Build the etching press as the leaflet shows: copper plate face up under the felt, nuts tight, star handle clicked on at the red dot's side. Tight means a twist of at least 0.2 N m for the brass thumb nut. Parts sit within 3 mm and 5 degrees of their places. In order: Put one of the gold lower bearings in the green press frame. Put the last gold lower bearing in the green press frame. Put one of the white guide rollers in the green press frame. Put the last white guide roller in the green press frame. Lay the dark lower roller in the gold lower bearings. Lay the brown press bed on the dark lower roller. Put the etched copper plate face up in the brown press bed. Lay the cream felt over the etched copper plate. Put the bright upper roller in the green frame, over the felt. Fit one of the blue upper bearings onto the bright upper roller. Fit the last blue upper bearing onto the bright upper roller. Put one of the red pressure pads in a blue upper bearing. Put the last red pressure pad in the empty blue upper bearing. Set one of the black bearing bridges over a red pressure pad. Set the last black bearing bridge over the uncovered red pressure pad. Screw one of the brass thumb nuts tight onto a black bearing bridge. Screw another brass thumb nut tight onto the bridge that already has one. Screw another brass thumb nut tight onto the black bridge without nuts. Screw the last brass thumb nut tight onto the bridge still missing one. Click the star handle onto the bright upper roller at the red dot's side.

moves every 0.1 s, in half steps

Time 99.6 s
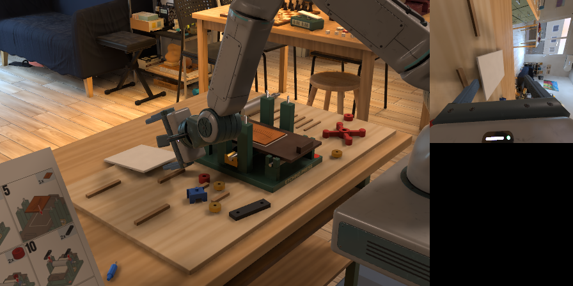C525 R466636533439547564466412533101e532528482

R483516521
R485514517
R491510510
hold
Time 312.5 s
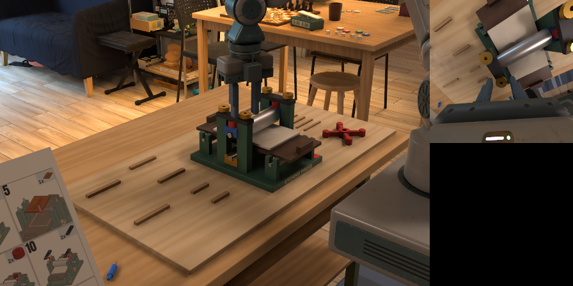C525 R516615524501600500591499541038e596524541

R500502500500500500462
hold
hold
hold
R502502500500508500500
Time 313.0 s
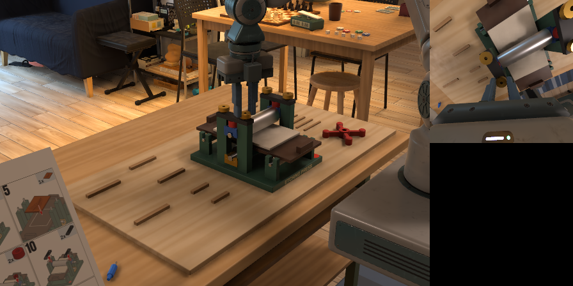C525 R516615524501600500591499541023e596524541

R502502500500540500500
R500502500500576500500
R500502500500598498500
R500502500500602498500
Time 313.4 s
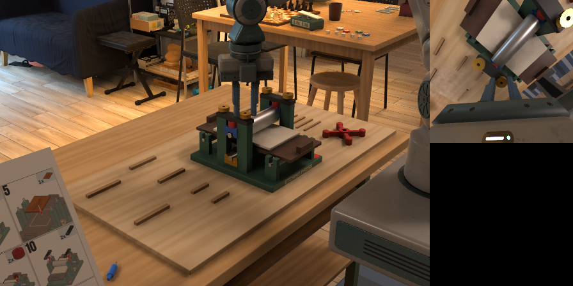C525 R516615524501600499600500509026e594519536

R498502500502602498500e488460453
R498502500502596500500
R498502498502564500500
R496502501500528500500
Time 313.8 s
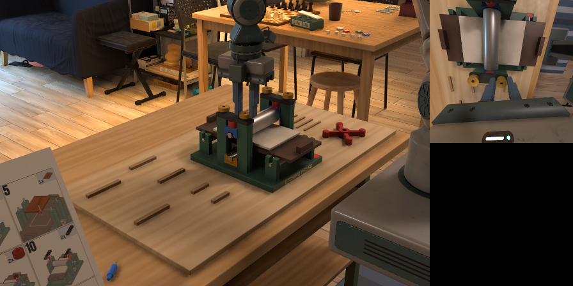C525 R516615524501600500582499443025e591513528

hold
hold
R496502501500538500500
R496502501500578500500
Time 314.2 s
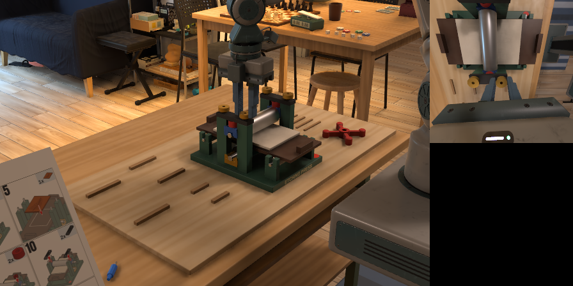C525 R516615524502600499580498440025e591512527

R496502501502600500500e486472456
R496502501502602500500
R496502503502600500500
R498502502500596500500
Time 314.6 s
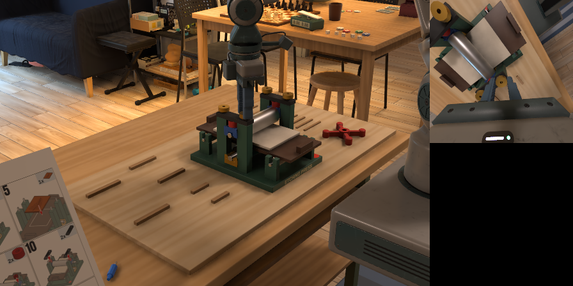C525 R516615524502600499518499402025e587507519

R498502502500564500500
R501502504500528500500
hold
hold
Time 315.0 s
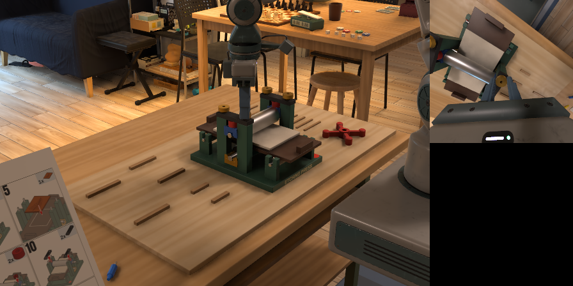C525 R516615524502600499489499401025e586506516

R499502504502538500500
R499502504502578500500e493486473
R498502502502600500500
R500502502502600500500
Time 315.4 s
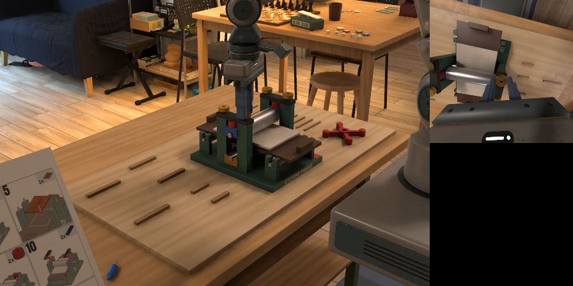C525 R516615524501600499450500413025e584504512

R502502502502602498500
R500502500502596498500
R500502500500564500500
hold
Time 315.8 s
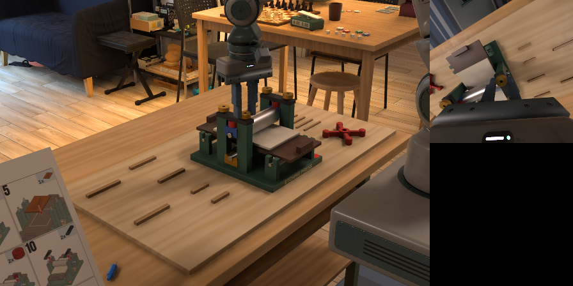C525 R516615524502600499409501458024e581502507

R500502500500504500500
hold
hold
R500502500500518500500
R500502500500532500500
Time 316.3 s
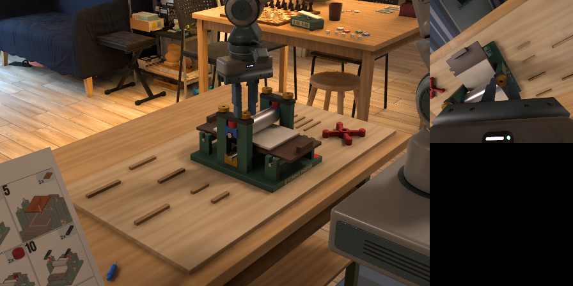C525 R516615524502600499408501462023e581502506

R500502500500530500500
hold
hold
hold
R500502500500502500510
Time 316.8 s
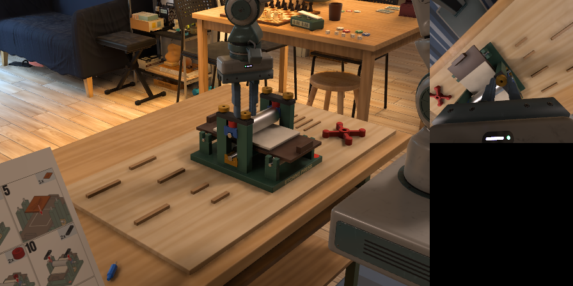C525 R516615524502600499404501473024e580502505

Re506498501
hold
hold
hold
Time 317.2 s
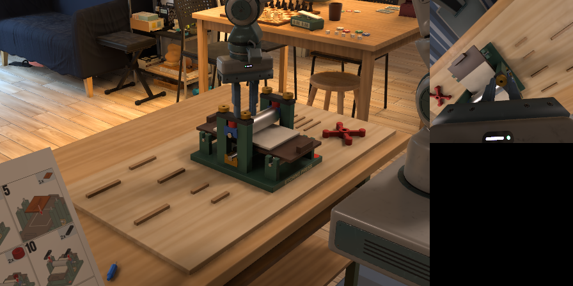C525 R516615524501600499404501474033e581502506

hold
hold
hold
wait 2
R500478500
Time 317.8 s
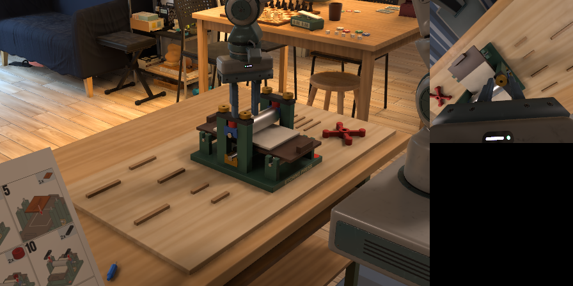C525 R516615524502600499403501474034e581502506

R507458505498502500497
R531458527490504500500
R560478555482506499500
R578496578473506498500
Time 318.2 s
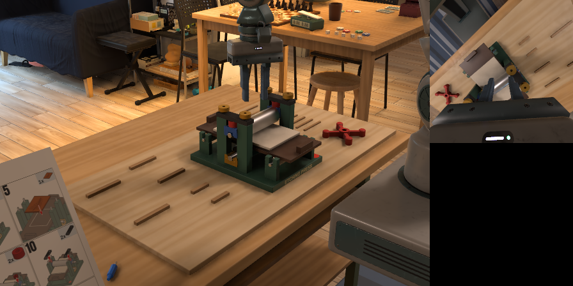C525 R523608531502600491403499477031e587500505

R588504584471508497500
R592510586469508497500e545524563
R592512588471508497500e546532569
R592512588471508497500
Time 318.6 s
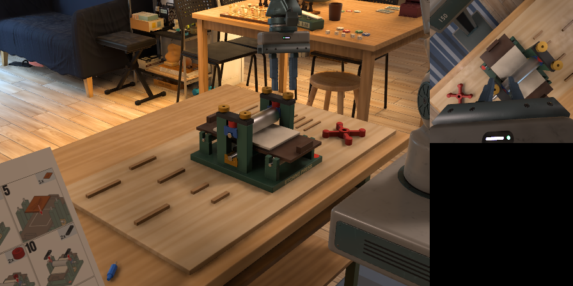C525 R541609549502595470402497483031e595505517

R592512588471508495500
R592510586471508495500
R592512586471508495500
R592518586471508495500
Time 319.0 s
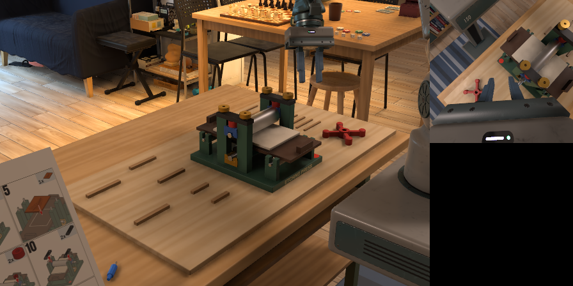C525 R560610566503587451401497489031e602515531

R590526584471508495500e532576580
R585538579473506495500e530586578
R577550572475506494500
R563562558481504493500
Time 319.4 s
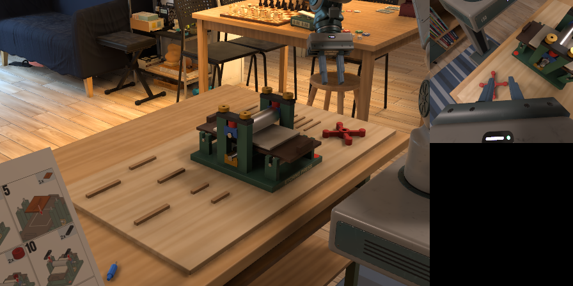C525 R576618582503576435400499494031e608532547

R549570546485504494500
R536578532489502498500
R524584522492502499500
R513576514496500499500
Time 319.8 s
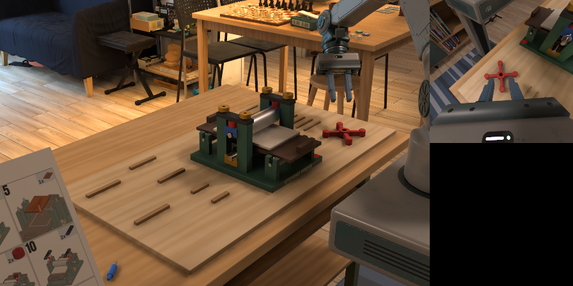C525 R583633588503571429400500496031e609548557

R505562507
R502536502
hold
hold
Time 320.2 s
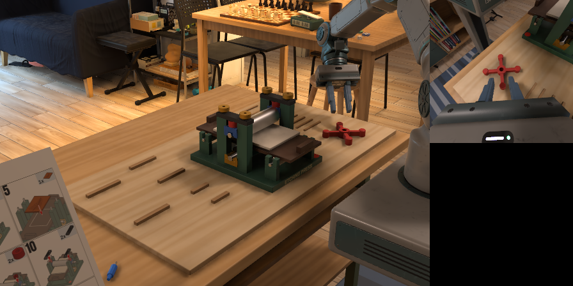C525 R583639588503571429400500496031e608554559

hold
hold
R498522502
R497540505
R497548505
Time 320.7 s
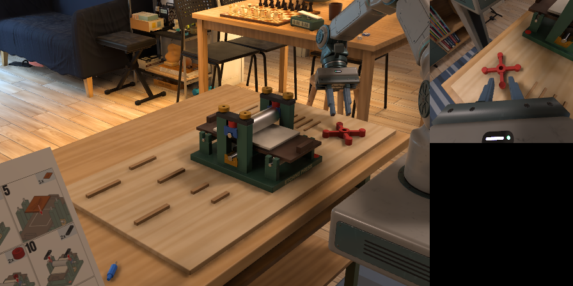C525 R583643589503571429400500496031e608557560

R498542502e507524507
R500532500e507514503
R502524500
hold
